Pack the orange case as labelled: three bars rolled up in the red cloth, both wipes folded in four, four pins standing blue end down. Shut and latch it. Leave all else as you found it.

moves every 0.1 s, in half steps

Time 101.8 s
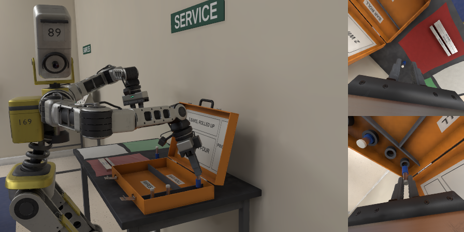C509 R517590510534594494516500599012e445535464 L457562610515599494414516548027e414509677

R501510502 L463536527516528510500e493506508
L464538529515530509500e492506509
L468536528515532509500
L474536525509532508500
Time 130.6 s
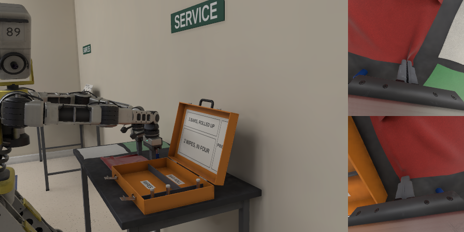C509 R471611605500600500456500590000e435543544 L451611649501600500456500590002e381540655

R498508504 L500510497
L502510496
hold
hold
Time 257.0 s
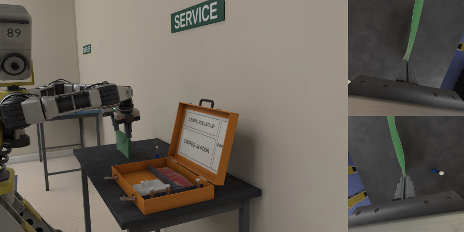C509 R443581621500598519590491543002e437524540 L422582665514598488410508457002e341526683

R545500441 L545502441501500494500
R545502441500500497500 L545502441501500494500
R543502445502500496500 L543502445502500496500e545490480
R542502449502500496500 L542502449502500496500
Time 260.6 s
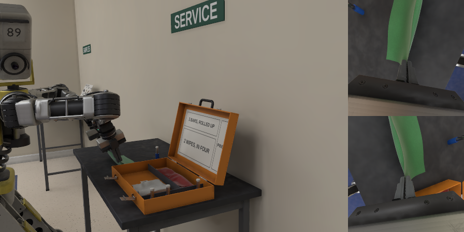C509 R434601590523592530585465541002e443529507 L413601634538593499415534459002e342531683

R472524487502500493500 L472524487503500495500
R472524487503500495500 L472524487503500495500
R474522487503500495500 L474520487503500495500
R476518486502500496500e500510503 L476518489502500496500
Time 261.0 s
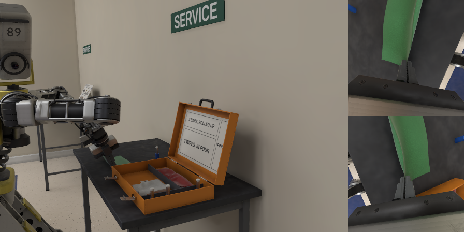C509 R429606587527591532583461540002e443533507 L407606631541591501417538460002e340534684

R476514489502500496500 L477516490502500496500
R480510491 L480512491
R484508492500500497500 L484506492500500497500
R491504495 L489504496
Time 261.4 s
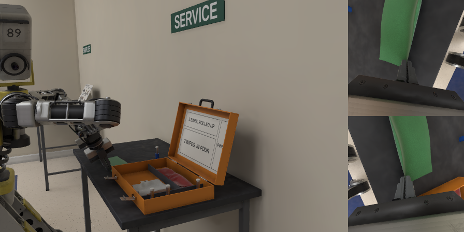C509 R425608585529590533582459539002e443535508 L403608630543590502418540460002e339537684

R493502498 L493502498
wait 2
L500500500
hold
R500500500500500500510 L500500500502500499510
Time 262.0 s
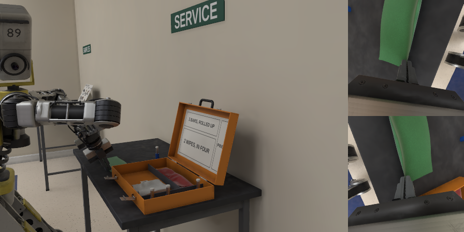C509 R424608585529590533582459539002e443535508 L402608629543590502418541460002e338537684

hold
L500500500500500500500
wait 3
L500500500
R496502498498500501500 L496500498500500503500
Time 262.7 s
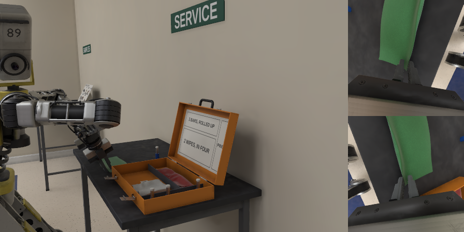C509 R424608585529590533582459539012e443535508 L402608629544590502418541460012e338537684

R492502496497500505500 L492502496498500507500
R485502494494500512500 L487502493494500512500
R480500491492500516500 L483502491493500513500
R477500487492500516500 L479500489492500516500
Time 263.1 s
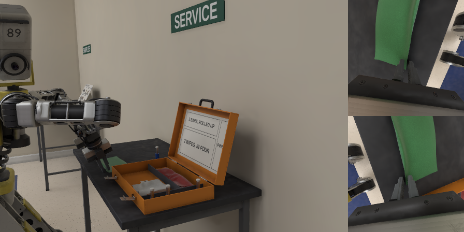C509 R421609584522593529585467541012e443535508 L400609628537593499415533459012e339537684

R477496487492500516500 L476498489492500516500e504484499
R480486491494500515500 L480490491493500513500e503482500
R486474496494500512500 L485478494494500512500
R492464499495498509500 L490466497495500509500
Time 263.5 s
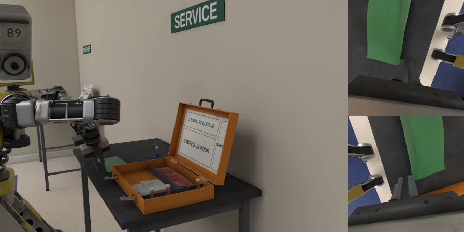C509 R417606582512596525588478542012e443533507 L395606626527596494412522458012e339533684

R495460504495494507503 L494460505498500507500
R498468514494488502500e499468518 L491464525498500507500
R499480524492480499503e500474533 L489470544497500505503
R498490532489474499500 L486478562498500504500
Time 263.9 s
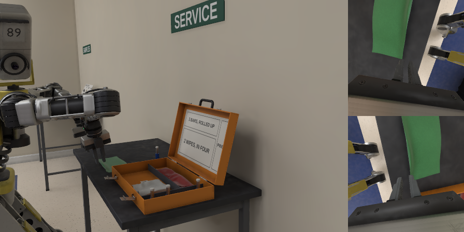C509 R416599584508597521584482551018e443527510 L393598631522597492411517457015e332529686

R497494538489472499504 L481484573498500504500
R497494538488470497500 L480484582498500504500
R497496538489470496503 L479486583498500504500
R499496537489470496500 L480486582
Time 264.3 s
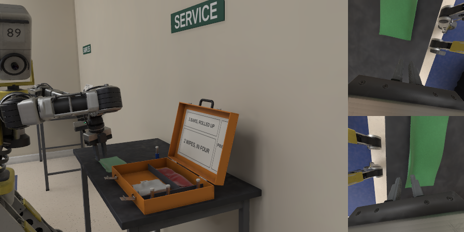C509 R416598592506599514571486570025e442525521 L389595648520598490411514457015e315530686

R499496537488470497504 L480486582500500503504
R498494540489468499500 L480486585499500506500
R497494538490468497503 L480484585
R499496537490470497500 L481486579498500504500
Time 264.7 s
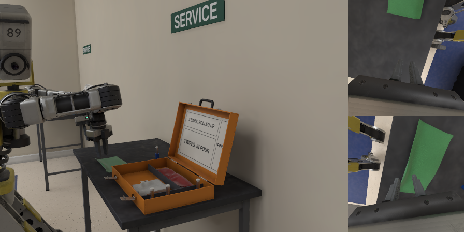C509 R415597601505600506552492585032e439525532 L385592666517598489410511457019e305532685

R499496537489472496504 L482488568
R499496537489472496500 L488492550500500503500
R499498537490470497500 L494496531
R499502537493468501500 L497498512
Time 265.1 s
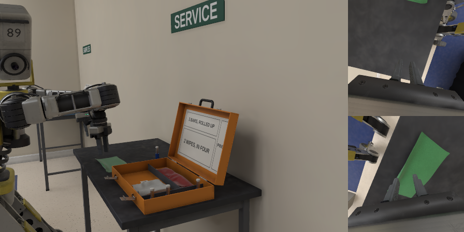C509 R415596609507600499532498595036e436525543 L382590677515598488410509457019e301532684

R496506537496468501503
R496510537496468501500
R497512538498468501500
R499512537500468503500
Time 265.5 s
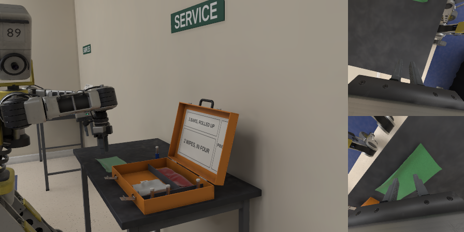C509 R414598617506600498508502600039e432528551 L382590677515598488410509457019e301532684

R497512535500468503503
R496512537498468504500
R497514538497468502500
R497514538498466501500
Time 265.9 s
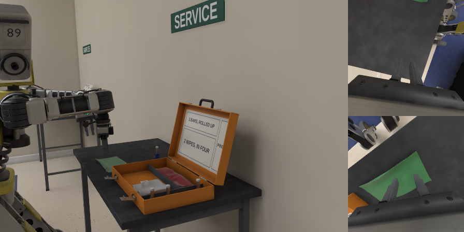C509 R413601625504600497484504599042e427532558 L382590677515598488410509457019e301532684

R497512535500468503503
R496514534500470503500
R496516531498472501500
R499520524498480501500
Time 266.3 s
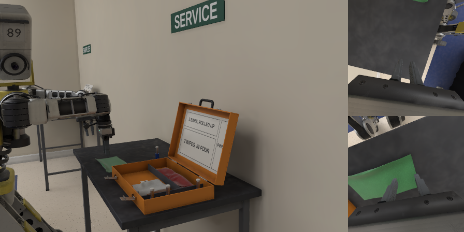C509 R413604632502600497461504592045e422535564 L382590677515598488410509457019e301532684

R500524516500490500500
R500520510500496500500
R498514504
R500506500
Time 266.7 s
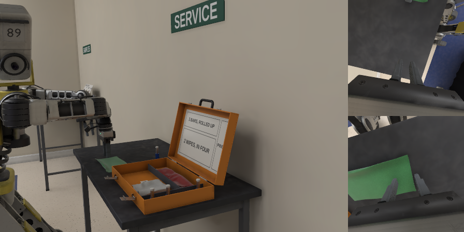C509 R412608635502600496457505590045e419538567 L382590677515598488410509457019e301532684

hold
hold
hold
R500504500
R500508500
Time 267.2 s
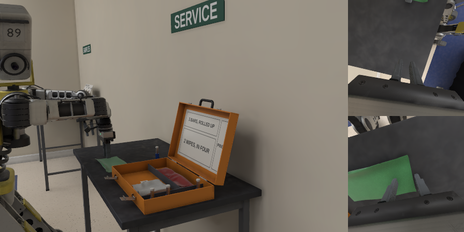C509 R412608634502600496457504590045e419538566 L382590677515598488410509457019e301532684

R500510500
R498510501
hold
hold
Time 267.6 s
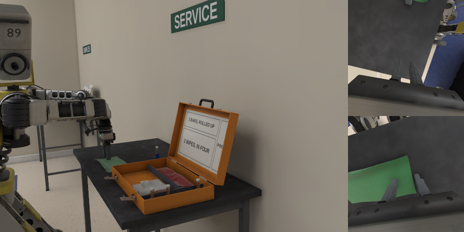C509 R412610635502600496457504590045e419539567 L382590677515598488410509457019e301532684

hold
hold
R500504500
R502506499
R502506499
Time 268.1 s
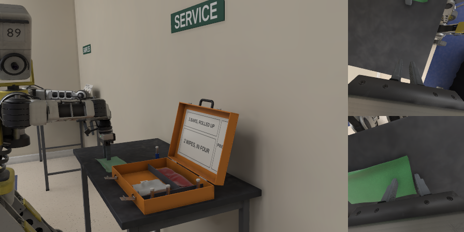C509 R412611635502600496457504590045e419540567 L382590677515598488410509457019e301532684

R500506500
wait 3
R502508499
hold
R500506497499500498495 L501500502
R502506496
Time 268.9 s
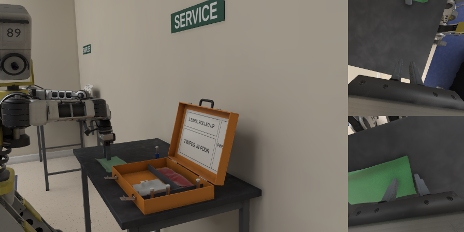C509 R412611635502600497457504590040e419540566 L382590677515598488410509457019e301532684

R504506492497500500491
R504506492
R505508491499500498495
R505506491
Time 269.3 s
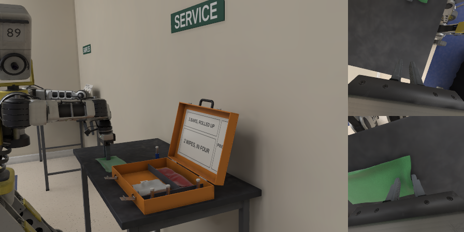C509 R413611634502600497457503590030e420540566 L382589677515598488410509457019e301532684

R505506491497500500494
R505508491
R504508492499500498496
R504506492
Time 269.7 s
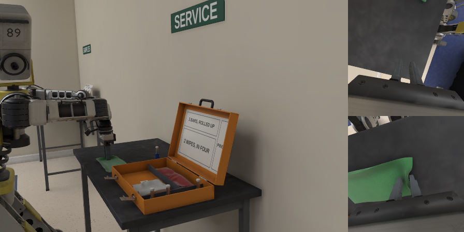C509 R413611632503600496457504590020e421539565 L382589677515598488410509457019e301532684

R505506493499500498495
R505506493
R505508493500500500495
R504508492
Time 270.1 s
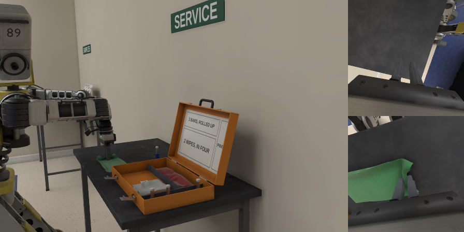C509 R414611631503600496457504590010e421539564 L382589677515598488410509457019e301532684

R504508492498500501497
R504506492
R504506492
R505508493499500498500
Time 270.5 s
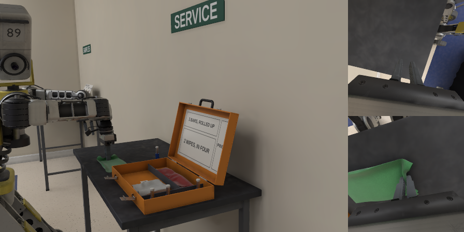C509 R414611630502600496457505590006e422539563 L382590677515598488410509457019e301532684

R503508495
hold
hold
R502504496
R502502496
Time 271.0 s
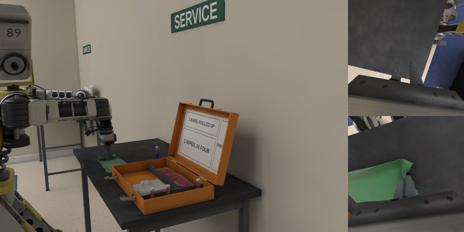C509 R414611630503600496457505590006e423539563 L382590677515598488410509457019e301532684

R503494498501500502500
R503486498
R503478498504500502500
R500472497504500502500
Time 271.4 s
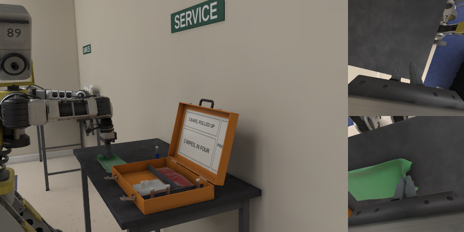C509 R415607629502600498457503590005e424537561 L382590677515598488410509457019e301532684

R503464495504500502500
R505458491
R508452488501500502500
R509446485
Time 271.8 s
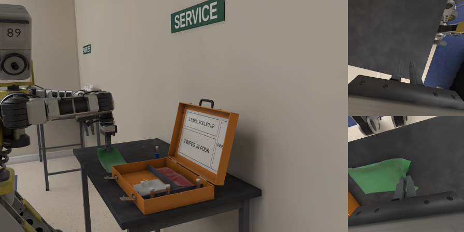C509 R416598627501600499457501590005e427532558 L382590677515598488410509457019e301532684

R512440483501500502500
R514438482
R515436478
R517436476
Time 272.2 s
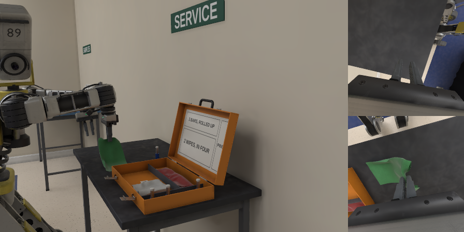C509 R419584623500600500457500590005e430525552 L382590677515598488410509457019e301532684

R521436475
R526436475
R529438472
R531440468
